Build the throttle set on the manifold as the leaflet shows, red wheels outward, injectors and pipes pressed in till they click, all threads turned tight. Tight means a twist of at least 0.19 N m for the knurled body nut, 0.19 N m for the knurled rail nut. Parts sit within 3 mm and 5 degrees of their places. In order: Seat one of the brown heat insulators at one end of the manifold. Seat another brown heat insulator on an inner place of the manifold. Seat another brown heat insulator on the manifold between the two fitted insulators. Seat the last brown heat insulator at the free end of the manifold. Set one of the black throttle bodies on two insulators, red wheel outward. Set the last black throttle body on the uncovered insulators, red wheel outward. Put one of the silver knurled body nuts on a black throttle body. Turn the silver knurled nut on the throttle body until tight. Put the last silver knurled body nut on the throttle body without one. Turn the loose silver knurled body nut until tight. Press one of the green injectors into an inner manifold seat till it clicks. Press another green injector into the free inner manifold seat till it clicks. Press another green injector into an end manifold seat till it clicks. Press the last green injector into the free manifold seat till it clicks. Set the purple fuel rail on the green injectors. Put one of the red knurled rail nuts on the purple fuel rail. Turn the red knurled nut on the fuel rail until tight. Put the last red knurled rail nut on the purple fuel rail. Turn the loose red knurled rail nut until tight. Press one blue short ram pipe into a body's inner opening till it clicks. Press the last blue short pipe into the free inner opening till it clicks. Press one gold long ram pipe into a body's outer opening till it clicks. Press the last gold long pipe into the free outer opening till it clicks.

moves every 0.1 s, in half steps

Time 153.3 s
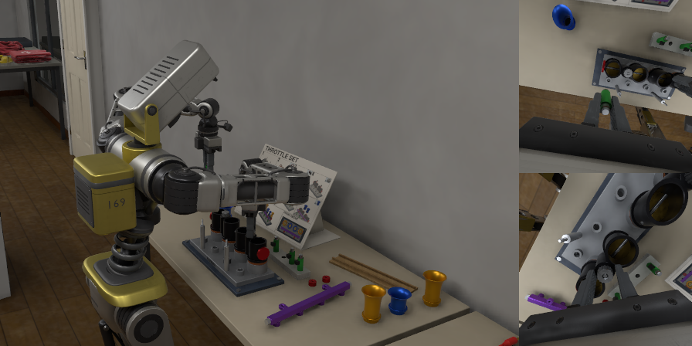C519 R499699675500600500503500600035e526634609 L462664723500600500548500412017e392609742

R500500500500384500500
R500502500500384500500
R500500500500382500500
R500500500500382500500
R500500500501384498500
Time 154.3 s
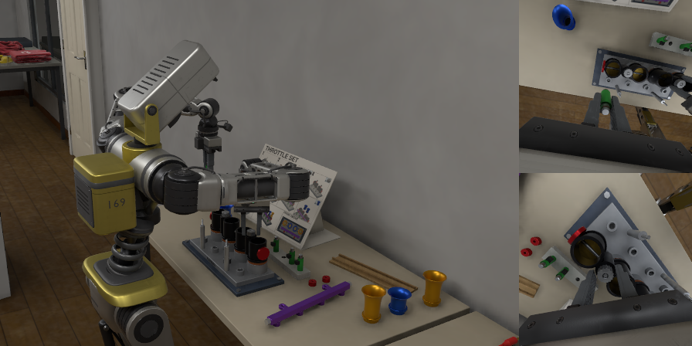C519 R499699675500600501400500498035e526632609 L462664723500600500548500412017e392609742

R500500500500524500465
R500500500500550500500
R500500500499578502500
R500500500499602502500
R500500500500614500500e500498500
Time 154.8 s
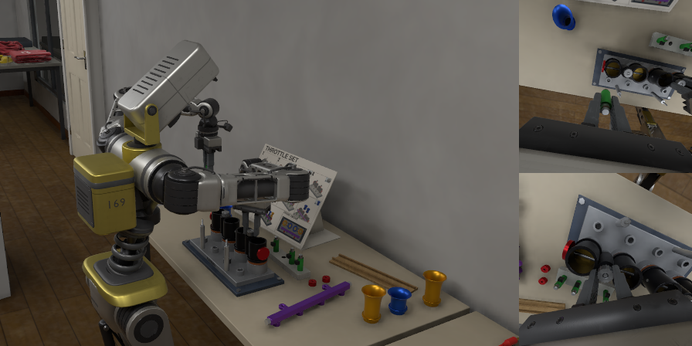C519 R499699675500600500414500550026e526633609 L462664723500600500548500412017e392609742

R500500500500618500500
R500500500500618500500
R500500500500618500500
R500500500500616500500
R500500500500616500500
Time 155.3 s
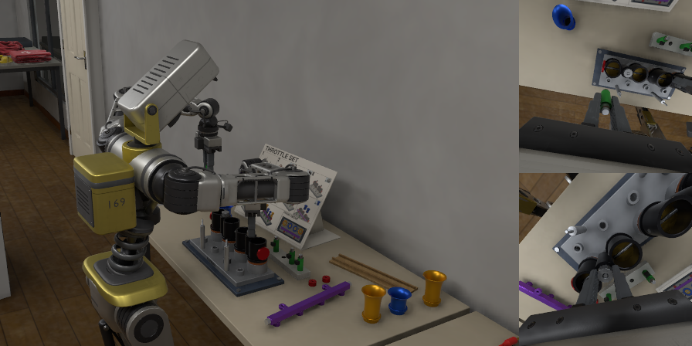C519 R499699675500600500505500600026e526633609 L462664723500600500548500412017e392609742

R499500502500618500500
R499500502500618500500
R499500502502616501500
R499500502502616501500
R499500502500618500500
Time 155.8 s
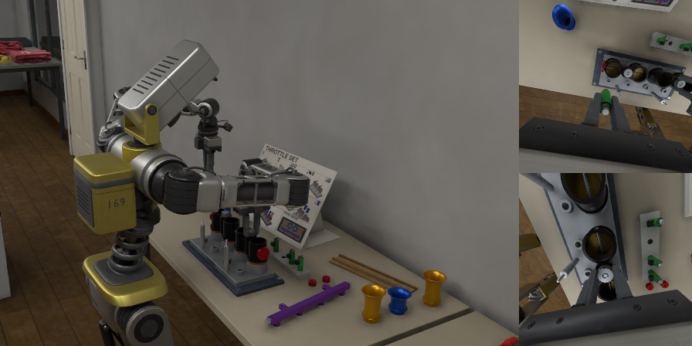C519 R499699675500600500591500542026e525636608 L462664723500600500548500412017e392609742

R499500502500612500500
R501500503502584501500
R501500503502556501500
R501500503500542500500
R501500503502540501500
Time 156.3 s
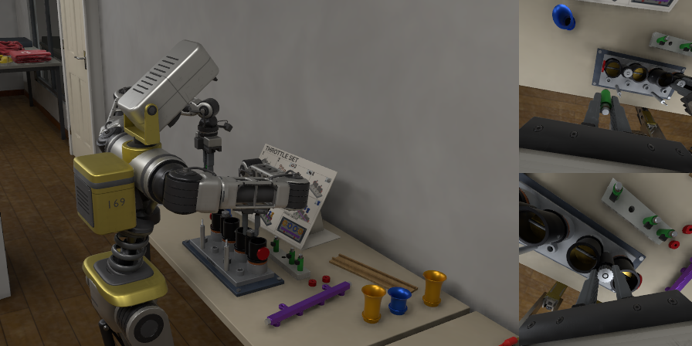C519 R499699675500600500596500472026e525637608 L462664723500600500548500412017e392609742

R501500503502540501500
R501500503500544500500
R501500503500570500500e501498498
R501500503502594501500
R502500501500582500500
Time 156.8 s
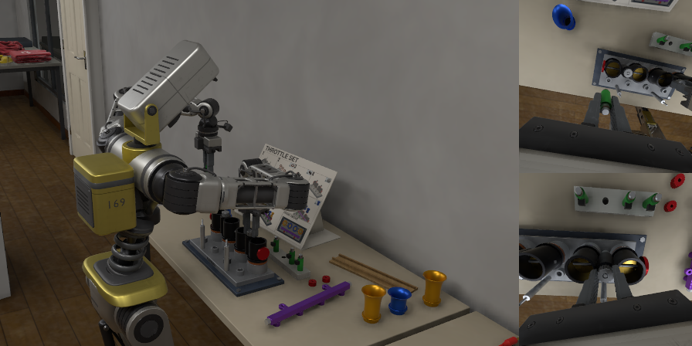C519 R499699675500600500565500424026e525638608 L462664723500600500548500412017e392609742

R502500501500556500500
R502500501500542500500
R502500501500538500500
R502500501500538500500
R502500501500544500500
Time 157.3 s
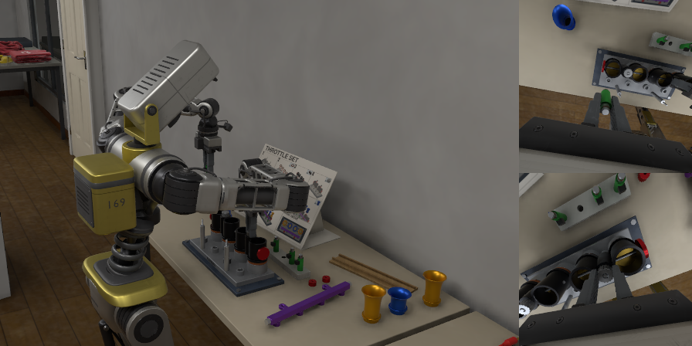C519 R499699675500600500527500404026e525639608 L462664723500600500548500412017e392609742

R502500501500570500500
R502500501500600500500
R502500501500614500500
R502500501500610500500
R502500501500570500500
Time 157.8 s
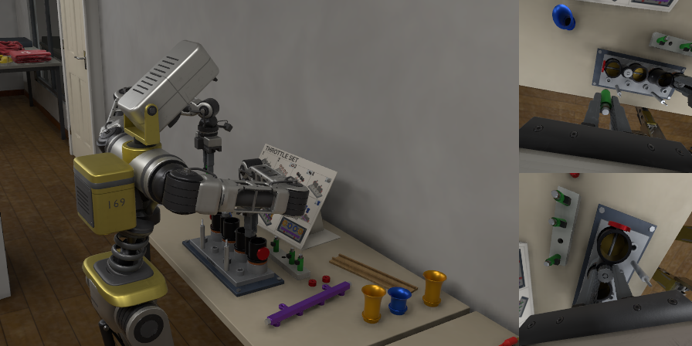C519 R499699675500600500444500417026e525642608 L462664723500600500548500412017e392609742

hold
hold
hold
R502500501500480500510
R502500501500454500500
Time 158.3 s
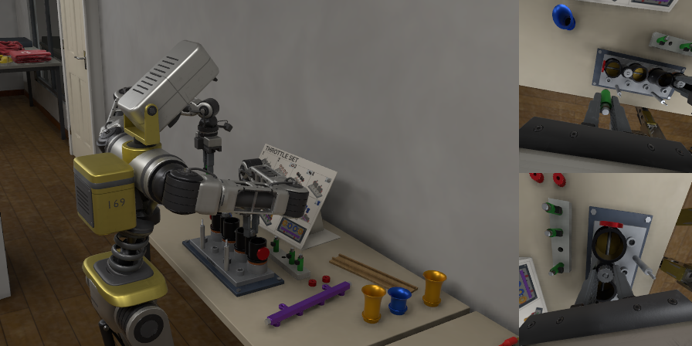C519 R499699675500600500440500420036e524642608 L462664723500600500548500412017e392609742

R498500499500424500500
R498500499500402500500
R500500500500392500500
R500500500500392500500
R500500500500390500500
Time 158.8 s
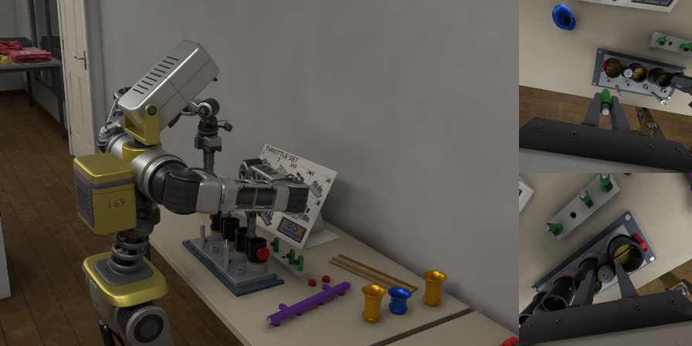C519 R499699675500600500522500402036e525640608 L462664723500600500548500412017e392609742

R500500500500390500500
R500500500500390500500
R500500500500390500500
R500500500500390500500
R500500500502392501500
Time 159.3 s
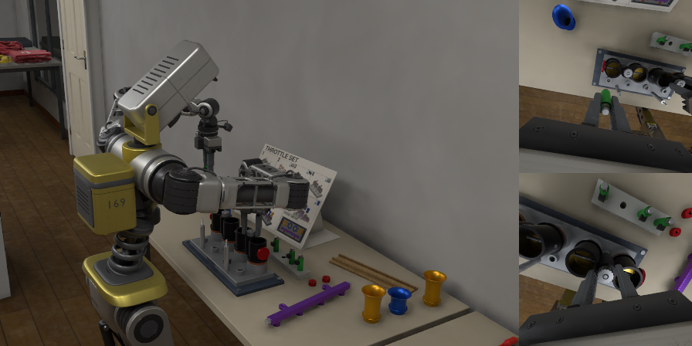C519 R499699675500600500595500468036e525637609 L462664723500600500548500412017e392609742

R500500500502392501500
R501500498500390500500
R500500500500390500500
R500500500500390500500
R500500500501390498500
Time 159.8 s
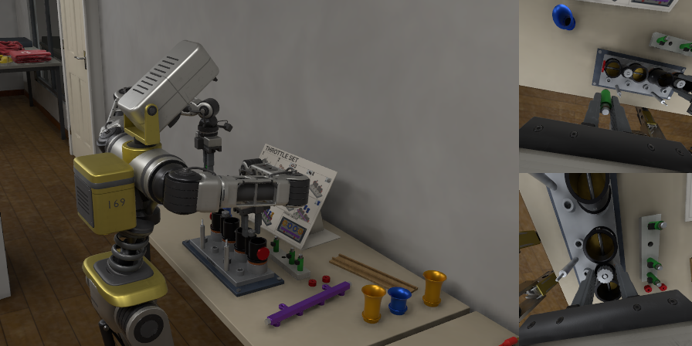C519 R499699675500600500577500564036e525635609 L462664723500600500548500412017e392609742

R500500500501390498500
R500500500500390500500
R500500500500392500500
R500500500500392500500
R500500500500390500500
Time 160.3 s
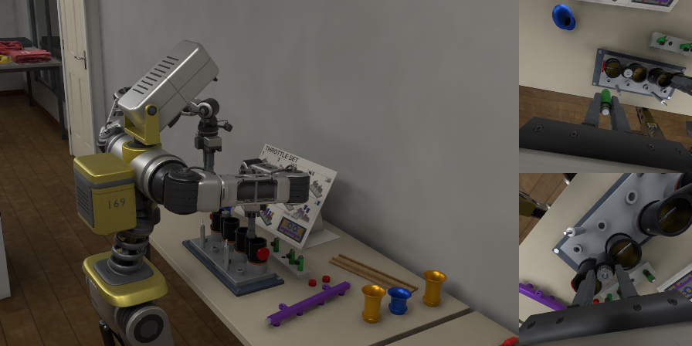C519 R499699675500600501486499599036e526634609 L462664723500600500548500412017e392609742

R500500500500390500500
R500500500500390500500
R500500500500390500500
R500500500500398500500
R500500500501436498500
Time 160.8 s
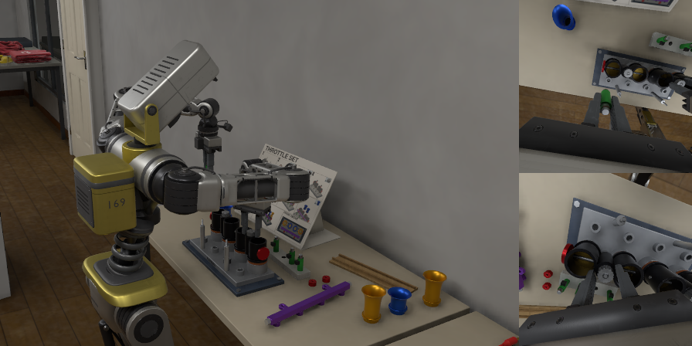C519 R499699675499600500409499542036e526632609 L462664723500600500548500412017e392609742

R500500500501476498500
hold
hold
R500500500500522500464
R500500500500548500500
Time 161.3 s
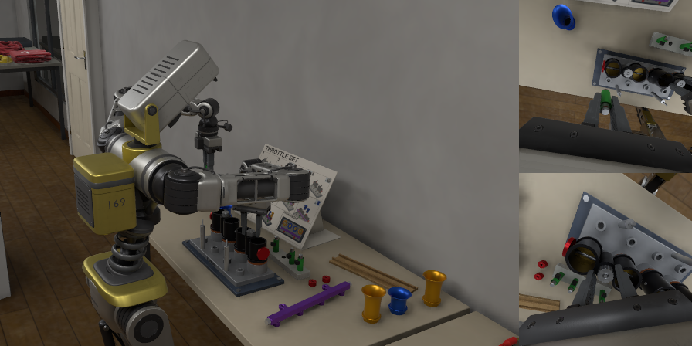C519 R499699675500600501407500537024e526632609 L462664723500600500548500412017e392609742

R500500500499578502500
R500500500499602502500e500498500
R500500500500612500500
R500500500500614500500
R500500500499616502500
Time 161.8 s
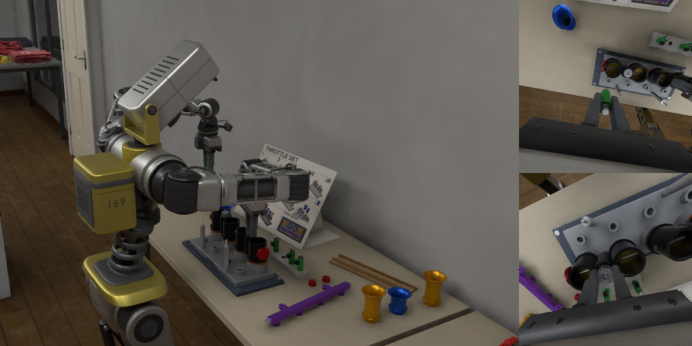C519 R499699675500600500472500596024e526633609 L462664723500600500548500412017e392609742

R500500500499616502500
R500500500500614500500
R499500502500614500500
R499500502500616500500
R499500502500616500500
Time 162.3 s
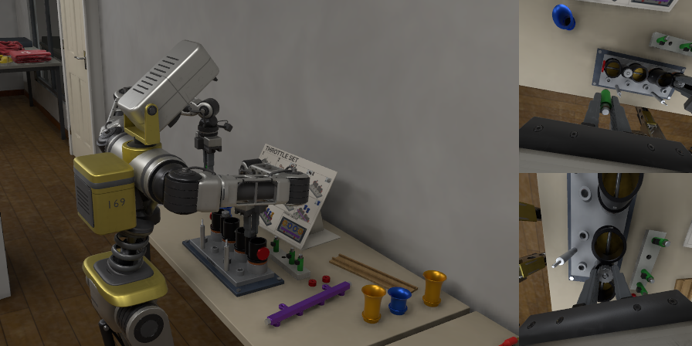C519 R499699675500600500571500571024e525635609 L462664723500600500548500412017e392609742

R499500502500614500500
R499500502502610501500
R501500503502594501500
R501500503500574500500
R501500503500564500500
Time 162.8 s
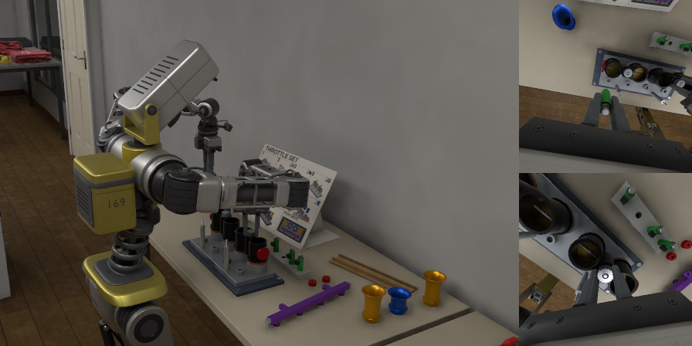C519 R499700675500600500599500487024e525637608 L462664723500600500548500412017e392609742

R501500503502562501500
R501500503502562501500
R501500503500562500500
R501500503500562500500
R501500503502562501500
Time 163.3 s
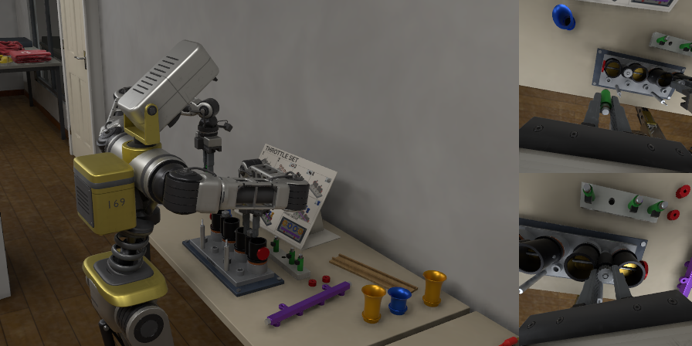C519 R499700675500600500576500435024e525638608 L462664723500600500548500412017e392609742

R502500501502564501500
R502500501500564500500e501498498
R502500501502562501500
R502500501500560500500
R502500501500548500500
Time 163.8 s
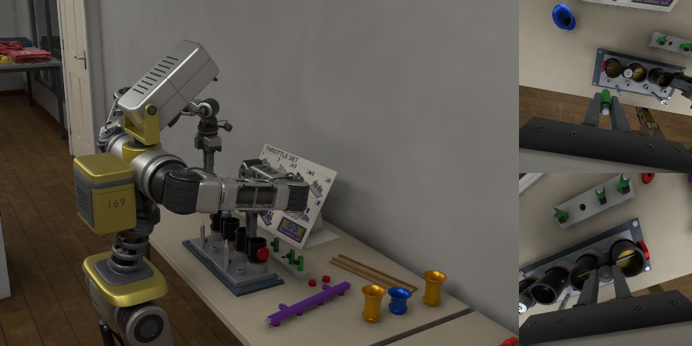C519 R499700675500600500530500405024e525639608 L462664723500600500548500412017e392609742

R500500500500482500500
hold
hold
hold
hold
R498500499500496500516
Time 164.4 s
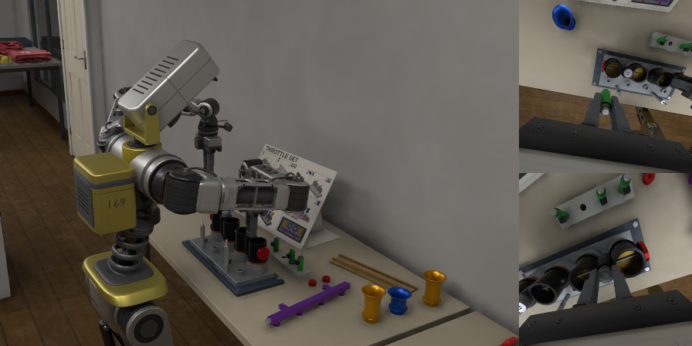C519 R499700675500600500536500407024e525639608 L462664723500600500548500412017e392609742

hold
hold
hold
R500490500
R500472500
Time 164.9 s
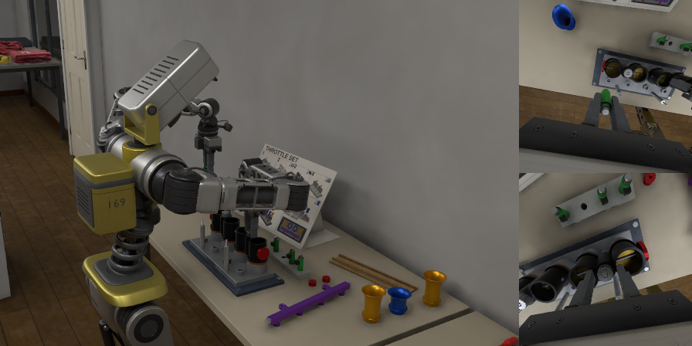C519 R499698675500600500538500407040e525639608 L462664723500600500548500412017e392609742

R518464505498500496500
R556480517493500488500
R587502521492500483500
R600524508496498483500
R603536493501494491500
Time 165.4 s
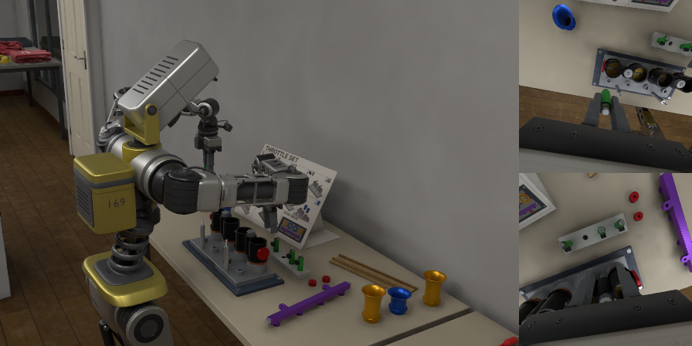C519 R518697678511599496538492408040e525635610 L462664723500600500548500412017e392609742

R601540480504490501500
R590538475506486509500
R575536477506484513500
R554532483503486514500
R531530489501492510500
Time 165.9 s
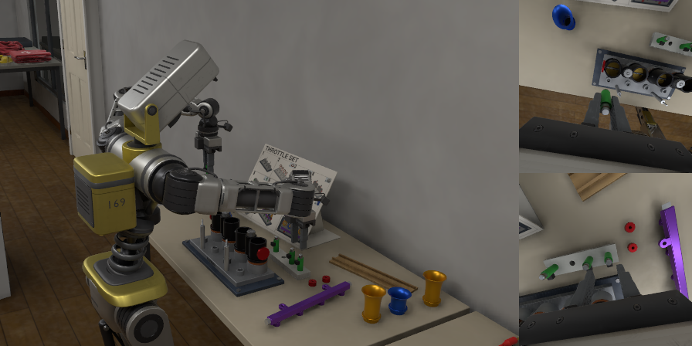C519 R538707672501600500549500413040e528640602 L462664723500600500548500412017e392609742

R515522495499496504500
R506510499
hold
R500500500500500500500
hold
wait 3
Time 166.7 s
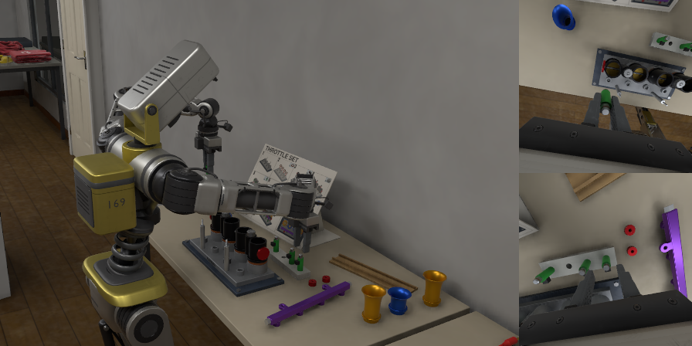C519 R539709672500600500550500413040e527641602 L462664723500600500548500412017e392609742

R497516498500502500493
R495534497500504500500
R497546498
R500546500
R500540500
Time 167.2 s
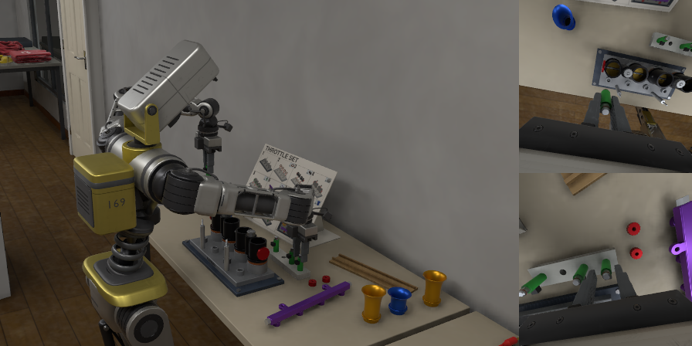C519 R538719671500600500549500413033e526645603 L462664723500600500548500412017e392609742

R500530500
R500518500
R500510500
hold
hold
hold
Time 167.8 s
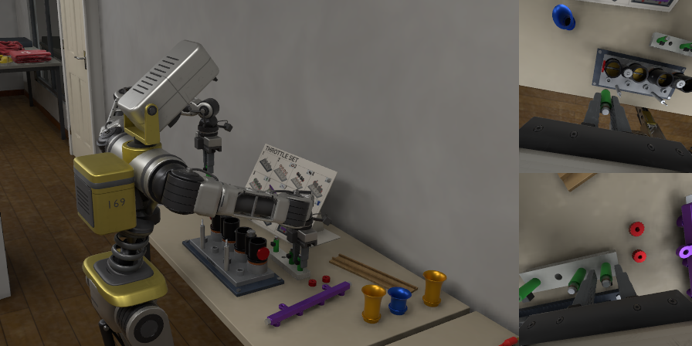C519 R538723671500600500549500413033e525648603 L462664723500600500548500412017e392609742

R500498500500500500467
hold
R500500500
hold
R500488500
